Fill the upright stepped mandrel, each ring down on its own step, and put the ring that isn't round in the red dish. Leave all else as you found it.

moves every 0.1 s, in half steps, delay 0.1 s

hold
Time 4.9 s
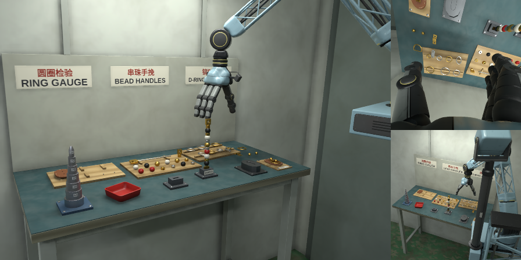C513 R524553584500600500429500430152t500408676i530590678m500590678r470590678e616414566

R501500503
hold
B500500501
B500500502
R501498503 B500500503
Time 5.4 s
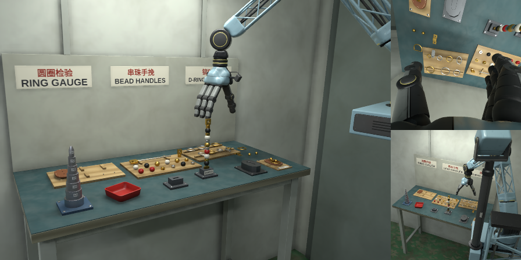C513 R524553584500600500429500430152t500408676i530590678m500590678r470590678e616414567

R502500505 B500500504
R502500507500502500500 B500500505
R502500505 B500500505
R503498508500502500500 B500500505
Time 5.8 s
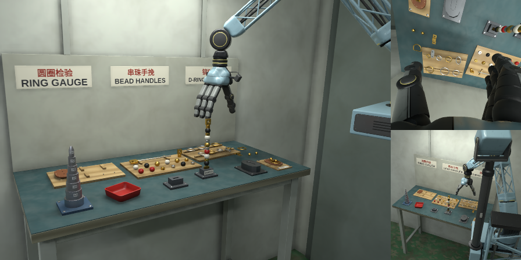C513 R524553584500600500429500430152t500408676i530590678m500590678r470590678e615414566

R506498513500502500500 B500500506
R505500515 B500500507
R506500513500502500500 B500500508
R505500515500502500500 B500500508
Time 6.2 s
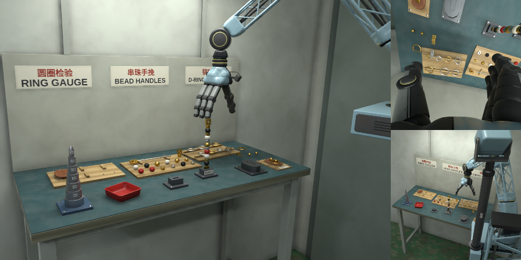C513 R524553583500600500429500429152t500408676i530590678m500590678r470590678e615414566

R508500518500504500500 B500500508
R507500522500504500500 B500500509
R507500522500504500500 B500500510
R507498520 B500500511
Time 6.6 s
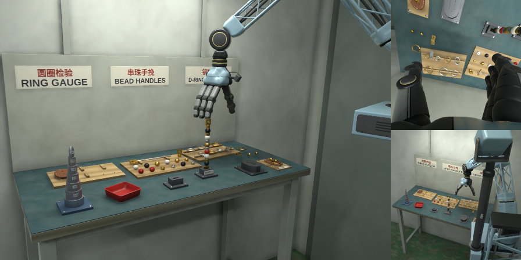C513 R524553582500600500429500429152t500408676i530590678m500590678r470590678e615414565

R508500523500504500500 B500500511
R510500525500504500500 B500500512
R511500528500506500500 B500500512
R511500528 B500500513
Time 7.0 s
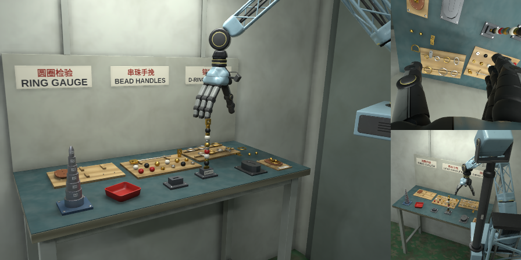C513 R523553581500600500430500429152t500408676i530590678m500590678r470590678e614414564

R512500530500504500500 B500500513
R511500532500504500500 B500500514
R511500534500506500500 B500500515
R511498532500506500500 B500500516
